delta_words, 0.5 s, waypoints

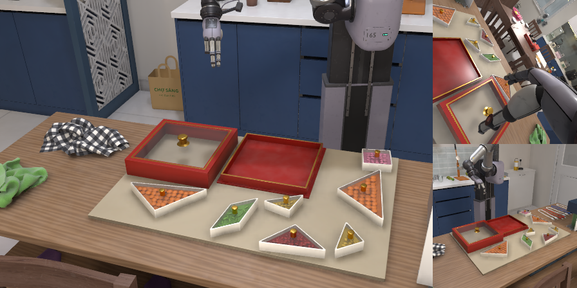R -28 534 1405, 0 100 0, -5 0 -100, 81, tips 13 -11 103, 20 89 104, 5 90 105, -8 34 57. Base. Camera 852, -3 51 86, 100 6 0

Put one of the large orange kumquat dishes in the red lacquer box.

R right 1 near 1 tipaway 0t500500500i500500500m500500500r500500498 B488481524
